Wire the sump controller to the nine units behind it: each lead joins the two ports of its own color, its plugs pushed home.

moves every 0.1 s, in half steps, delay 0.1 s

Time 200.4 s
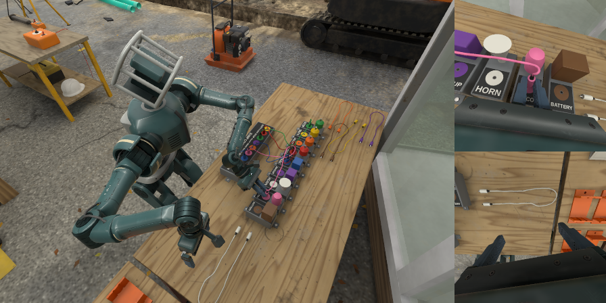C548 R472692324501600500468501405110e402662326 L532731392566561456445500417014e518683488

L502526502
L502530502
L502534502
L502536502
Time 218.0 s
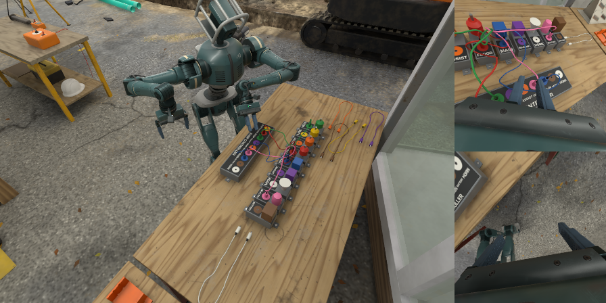C548 R436692457501600500412501453110e385661506 L524708472518565426407487466025e581674546

B497514490
B498512492
B498510493
B498508495
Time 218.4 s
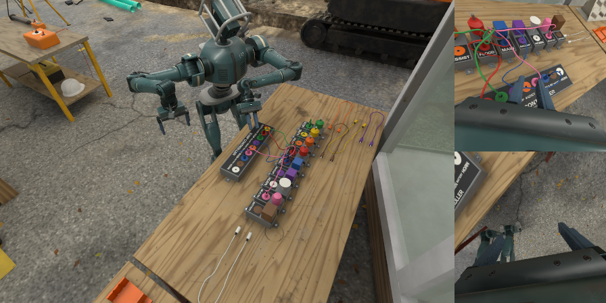C548 R436692462501600500411501455110e387661513 L525708475516565426406487469025e585674548

B499505496
B500503498
hold
hold
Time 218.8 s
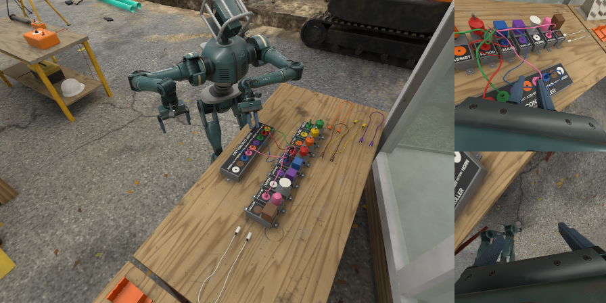C548 R437692464501600500410501456110e388661516 L525708476515565426406487470025e586674548

hold
L512500505499496506500
L527498509501490512500
L552496517502482522500
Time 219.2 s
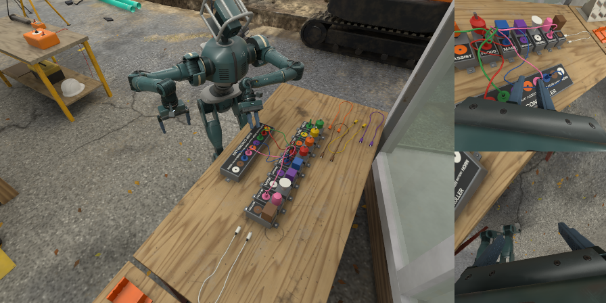C548 R436692464501600500410501456110e388661516 L527708476515566426407484467025e587675549

L574496524503476532500
L591496530504470541500e574520558
L599494532504466543500
L601496535505464545500
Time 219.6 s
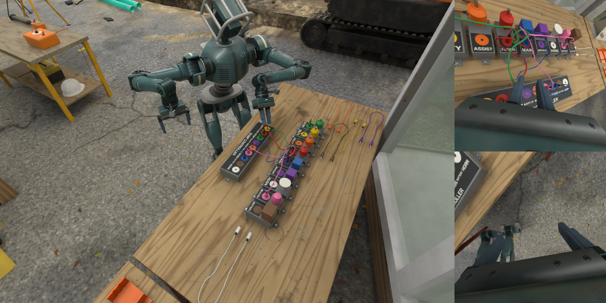C548 R437692464501600500410501456110e388661516 L544706481511571430422463450025e600679558

L601498533505464545500
L603502533503464545500
L603506533503466545500e551520586
L603508533503466545500e544514585
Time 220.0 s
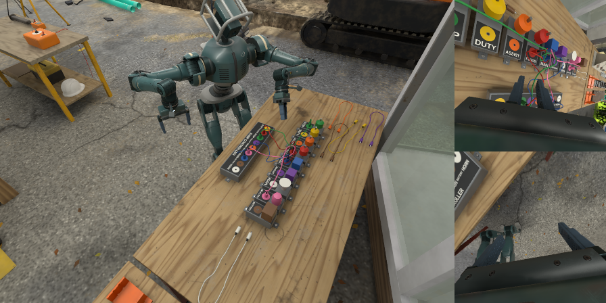C548 R437692464501600500410501456110e388661516 L564706487505576435449446433025e614685574

L603508531503464545500e536516584
L603508531505464545500e528512579
L603508531505464545500
L601508533503466545500
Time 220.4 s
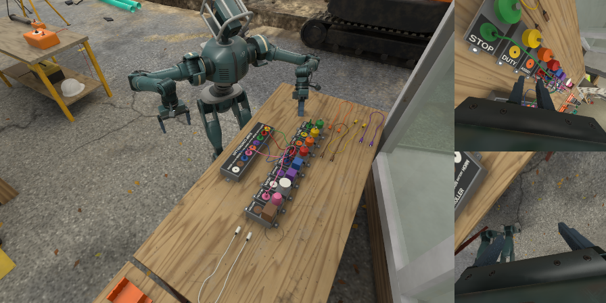C548 R437692464501600500410501456110e388661516 L590708495494578438494438422025e622688593

L603508533503466545500
L603508531505464545500
L603508531505464545500
L601512531503466545500
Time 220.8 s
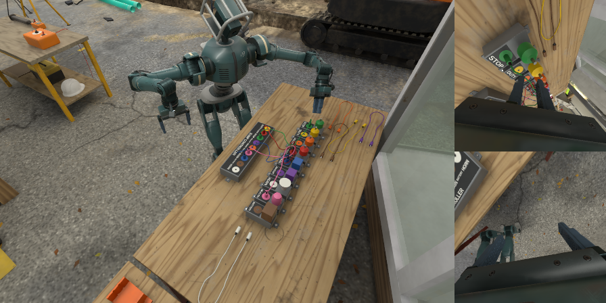C548 R437692464501600500410501456110e388661516 L612710501483577438536446424025e625689607

L597522530503466545500
L594538528505464545500
L588550525506464543500
L582560523504466543500e497514506
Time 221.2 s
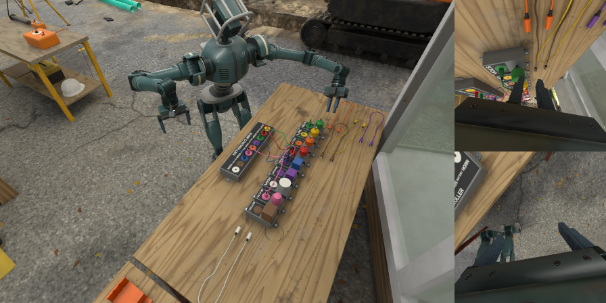C548 R437692464501600500410501456110e388661516 L634717508474572436570468436025e625691613

L578566522504466543500
L572564522504470537500
L560554518503476528500
L541536512502486518500
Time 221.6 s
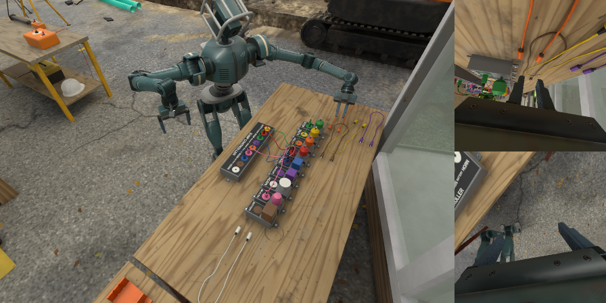C548 R437692464501600500410501456110e388661516 L650730512469566431588494454025e624695613

L523522508501492508500
L510510503
L504504500500500500500
hold
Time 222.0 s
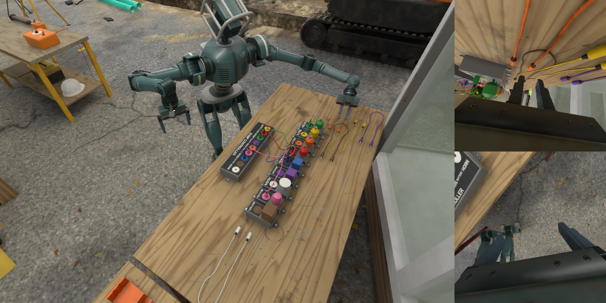C548 R437692464501600500410501456110e388661516 L655735514468564430591500459025e623697610

L500498500500500500500
L498500498500498500507
L493512487
L489528473500496500500
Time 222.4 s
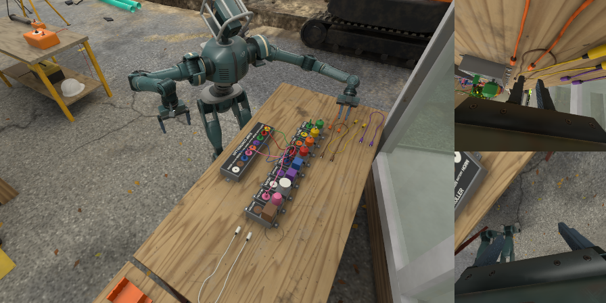C548 R437692464501600500410501456110e388661516 L655735513468564430591500459030e623697610

L484544458502494500500
L483550452502494500500
L486542464
L492528481
